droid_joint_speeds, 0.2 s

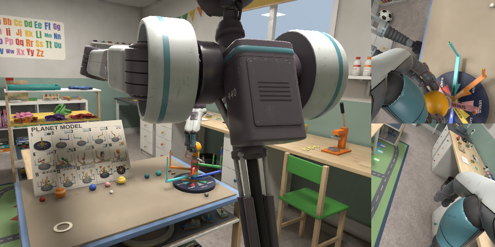R joints 98 54 -62 82 -117 70 -155, 883 -410 352, 1 0 -100, 100 0 1, 119, tips 21 -14 152, 30 130 154, 6 130 155. L joints 116 19 -103 107 104 -84 -130, 558 -76 204, 27 -26 -93, 78 -50 37, 43, tips 20 -26 153, 34 -89 154, 9 -90 155. Torso joints 485. Camera -546 316 536, 94 -29 -20, -29 -96 3

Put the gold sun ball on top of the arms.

[0.00, 0.00, 0.00, 0.00, 0.00, 0.00, 0.00, 0.00, 0.000, 0.000, 0.000, 0.000, 0.000, 0.000, 0.000, 0.000, 0.000, 0.00, 0.00, 0.00, 0.00, 0.00, 0.00, 0.00, 0.61, -0.001, 0.024, 0.001, 0.001, -0.014, 0.001, -0.001, -0.019, 0.001, 0.000]
